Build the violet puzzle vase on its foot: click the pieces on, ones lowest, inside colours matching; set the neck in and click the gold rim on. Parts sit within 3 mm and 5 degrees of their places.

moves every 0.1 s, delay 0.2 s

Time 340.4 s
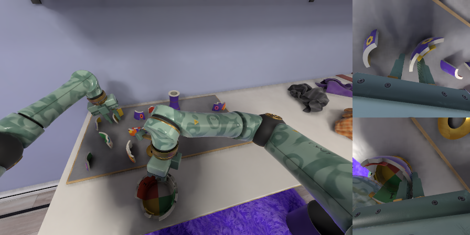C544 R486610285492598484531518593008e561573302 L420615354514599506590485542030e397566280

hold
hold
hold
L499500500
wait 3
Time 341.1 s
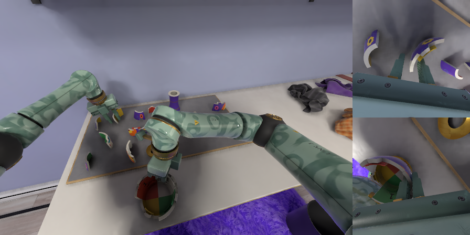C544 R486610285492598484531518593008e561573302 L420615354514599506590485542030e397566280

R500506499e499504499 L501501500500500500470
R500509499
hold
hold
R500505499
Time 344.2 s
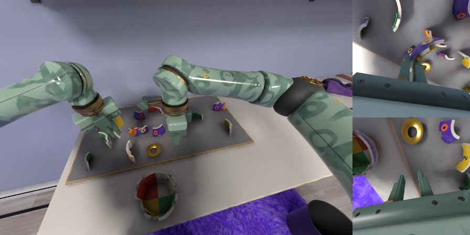C544 R496591312500600500482500598030e568547307 L445592313511599511576485563008e380553269

R493504544501473501500 L545494457499490500500
R487504543502473501500 L549495460499490500500
R483504537503475502500 L548497467499491500500
R480503530504479503500 L544499475499492499500
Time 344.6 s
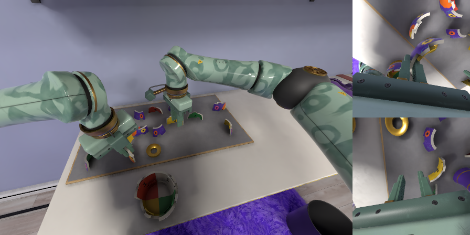C544 R496592332500600499444501583030e565542307 L464588293509599512566485573008e388544277

R482502520503484503500 L535500483499494499500
R486501512503490503500 L524500490500496499500
R492501506502495502500 L513501495
R497502501501498501500 L505501498
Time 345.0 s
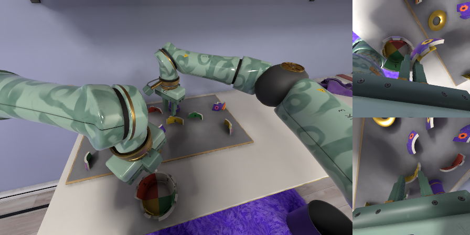C544 R489593346497600502421496561030e553541307 L482587283507599512557486581008e407535287

hold
hold
hold
hold
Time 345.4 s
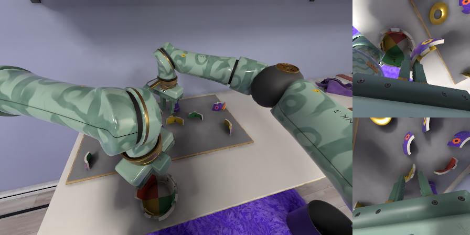C544 R487593348495600504418494557030e552541307 L485587282508599512556485582008e410534288

R500500499
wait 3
B499499502
B497495511
B494490526
L501501499 B490484540
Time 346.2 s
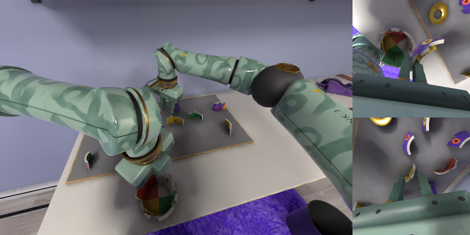C544 R487593347495600504418494557030e552541307 L485587282508599512556485582008e410534288

B487478552
R500500498 B485474562
B484472568
B484471571
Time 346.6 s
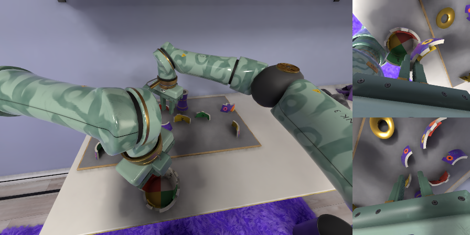C544 R487593347495600504418494557030e552541307 L486587282508599512556485582008e411534288

B484471570
B484473566
B485476558
B488480548
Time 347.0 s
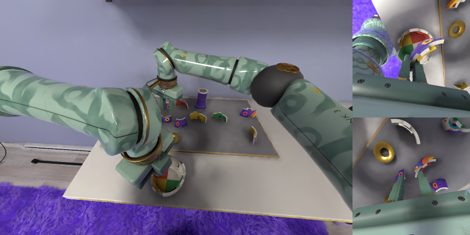C544 R487593347495600504418494557030e552541307 L486587282508599512556485582008e411534288

B492486535
B495492519
hold
hold
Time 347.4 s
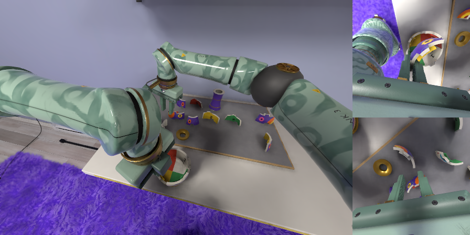C544 R487593347495600504418493557030e552541307 L485587282508599513556485582008e410534289

hold
R498512500500499500500 L501517500501498499500
R496524501500498500500 L502532499502496499500
R495531502500498500500 L502529500501497499500
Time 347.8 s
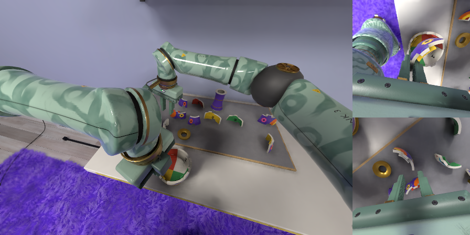C544 R487593347495600504418494557030e552541307 L485587282508599512556485582008e410534288

R496532502 L501520500
R498531501 L501521500
R498529501 L501525500
R499521500 L502521500
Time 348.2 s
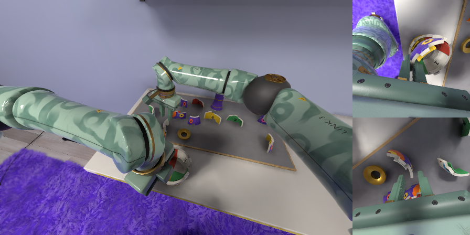C544 R485605348495600503417494555030e549548307 L486598282509599514552484584008e411542290

R500512500 L502515500e502512500
L501511500
L501509500
L500506500
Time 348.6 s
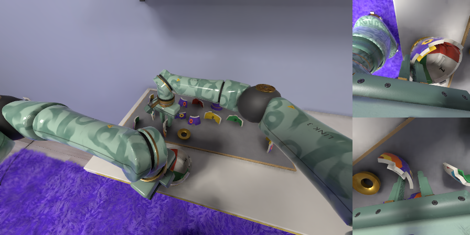C544 R485614349495600504417494555030e548553306 L487607282509599514552484584008e412550290

L500503500500500500500
hold
hold
R500501500500499500470 L500506500
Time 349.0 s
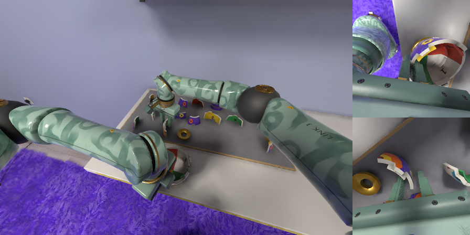C544 R485614349495600504417494555030e548554307 L487609283509598515552483584008e412552290

L500509500
hold
R499502500
L500505500
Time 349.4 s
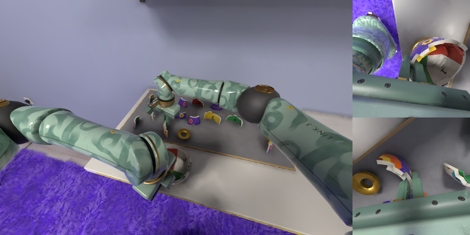C544 R485614349495600504416494554007e548554307 L487609283509598515552482583008e412552290

L500502500
hold
hold
L500501500500500500500
hold
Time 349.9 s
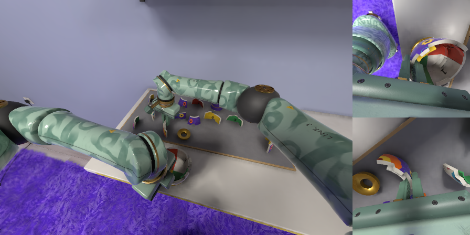C544 R484614349495600503416494554007e548553306 L487609282509598515552483584008e412552290

hold
hold
L500501500500500500522
hold
hold
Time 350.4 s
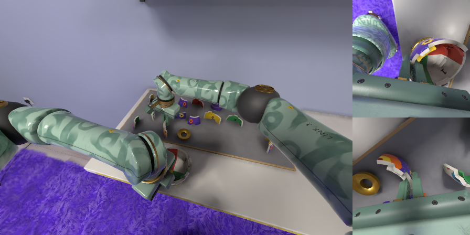C544 R484614349495600503416494554007e548554306 L487609282510598515552482584010e411552290

hold
R500501500
R500495500 L499495498500500501500
R500487499 L498487497
R500479495500504501500 L498479496
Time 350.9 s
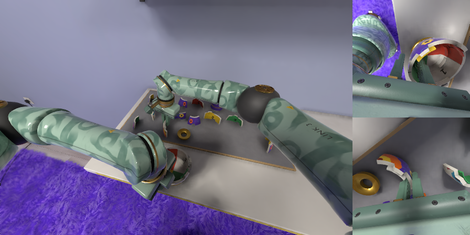C544 R484614349495600504416494554007e548553306 L487609282510598514552483584030e411552289

R501475491500510500500 L497474495499499501500
R501476485500519500500 L484478498497495502500
R501478480500527500500 L467485503493489504500
R501482477500531500500 L456492513491477504500
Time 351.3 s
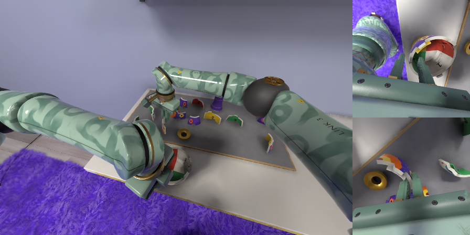C544 R484604346495600505423493563007e550549307 L485599281508599514551484584030e411544290

R501484476499532500500 L454496525491463503500e460487477
R502487475499532500500 L456498533493455502500e465490477
R502488475499533499500 L459500536495452501500e472492479
R502489474500533499500e503499500 L462501538498452500500
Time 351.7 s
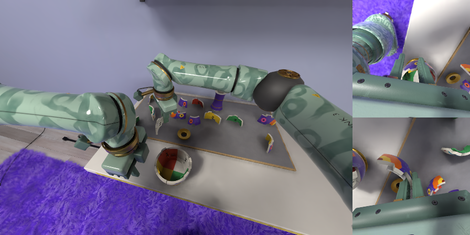C544 R485596336497600506460493591007e555545307 L466595289501600503512497599030e396537282

R502490473500532500500 L463502541500452501500
R502491473500532500500 L465503543500452501500
R502491473500532499500 L467504545500452500500
R502492472499532499500 L468505546500451500500
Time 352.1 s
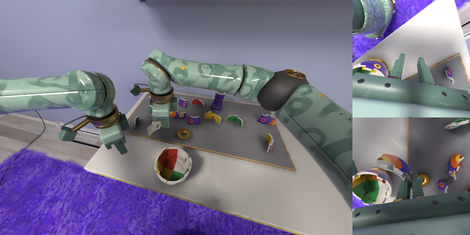C544 R486591325500600507508493599007e557545307 L450595306500600500443500582030e386535274

R502493472499532500500 L469504547501451501500
R502494472500532500500 L472505548501452501500
R502495472500532500500 L475506549501452500500
R502495471500532500500 L479507550501453500500
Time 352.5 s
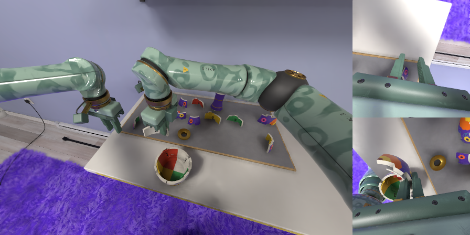C544 R487587313503600506554493584007e557545307 L436596326500600499403500522030e386533274

R502496471499532500500e495498500 L482508551501453499500
R502497474499530500500e495495500 L487508547502457498500
R502499477500526499500e495495500 L491507542503463498500
R501500482500519499500e497494500 L495506532503472498500
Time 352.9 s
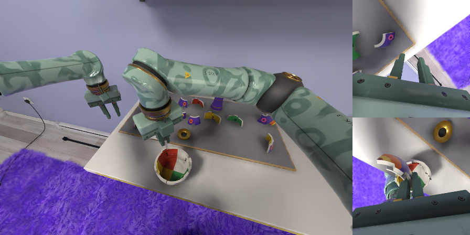C544 R488585300505600504587494549007e556546307 L427599347502600500412502453030e395534281

R500500487500513500500e498496500 L498504522503481498500
R500500493500507500500 L500503511503490499500
L500502504
hold
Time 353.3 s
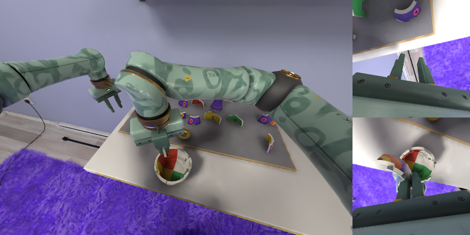C544 R488584294506600502597493524007e554545307 L425600359505600504435506424030e406537287

hold
hold
B500500492
B500501476
B499503459
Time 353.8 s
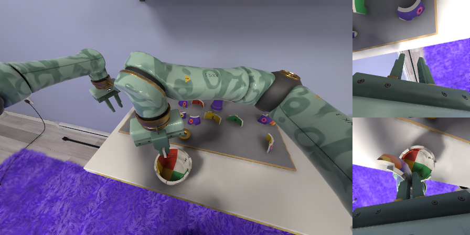C544 R488584293507600502597493523007e554545307 L425601360505600505436507424030e406538287

B499504448
B499503444
B499503447
B500503458
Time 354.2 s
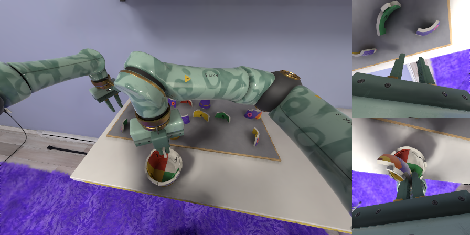C544 R488584293507600502597493523007e554545307 L425601360505600505436507424030e406538287

B500502474
hold
L500501499500500500500
hold
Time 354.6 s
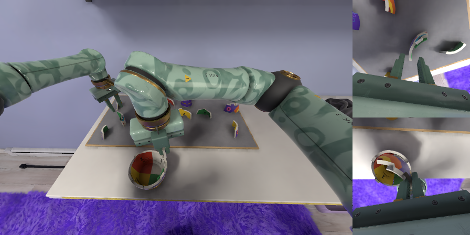C544 R488584293506600502597493524007e554545307 L425601360504600505436507424030e406538287

hold
hold
hold
R501502499500504499500 L500509499
R501505498500507498500 L500519499
